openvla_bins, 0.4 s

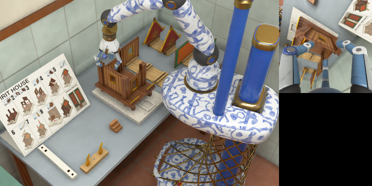R -141 -143 1749, -6 68 73, -76 -50 41, 68, tips 0 -42 147, 37 21 146, -37 21 147. Base. Camera 1408, 0 -70 -71

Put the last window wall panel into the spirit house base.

141 70 178 127 130 125 123 128 128 128 128 128 128 128 128 128 128 128 128
